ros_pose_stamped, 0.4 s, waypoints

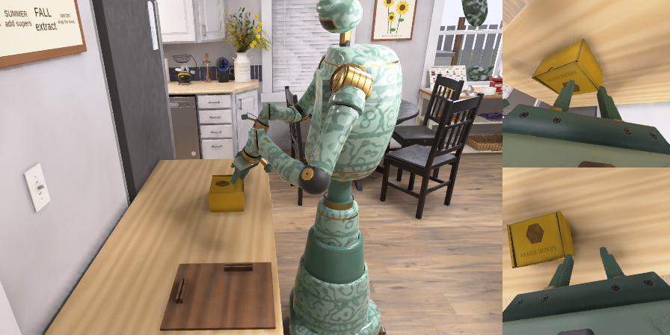R 408 -140 1040, 51 5 -86, 10 -100 0, 50. L 415 122 1022, 41 -30 -86, 58 82 -1, 43. Base. Camera 238 1349 1597, 9 -91 -39, -100 -9 -3
right_pose: {position: {x: 0.4076, y: -0.1403, z: 1.0399}, orientation: {x: -0.963, y: -0.046, z: -0.264, w: 0.012}}
right_gripper: {position: 0.0500}
left_pose: {position: {x: 0.4147, y: 0.1217, z: 1.0216}, orientation: {x: 0.291, y: 0.920, z: -0.082, w: 0.250}}
left_gripper: {position: 0.0432}
base: {forward: 0.0000, left: 0.0000, turn_left: 0.000}

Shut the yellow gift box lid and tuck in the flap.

right_pose: {position: {x: 0.4075, y: -0.1404, z: 1.0399}, orientation: {x: -0.963, y: -0.046, z: -0.264, w: 0.012}}
left_pose: {position: {x: 0.4007, y: 0.1778, z: 1.0394}, orientation: {x: 0.291, y: 0.920, z: -0.082, w: 0.249}}
left_gripper: {position: 0.0502}
